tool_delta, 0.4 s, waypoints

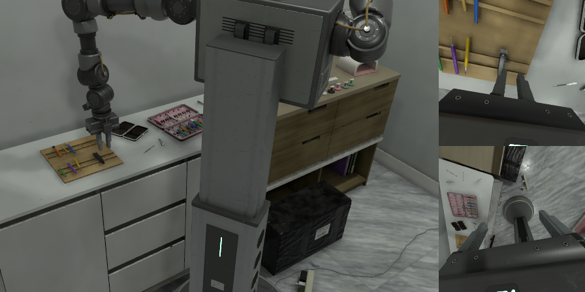R 312 555 1660, 0 100 0, 91 0 -41, 110. L -369 995 1508, 0 100 0, 80 0 60, 22. Base. Camera 1828, 3 54 84, 100 -6 0

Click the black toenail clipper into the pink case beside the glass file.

R500500500 L499474513500500501500 B500500500
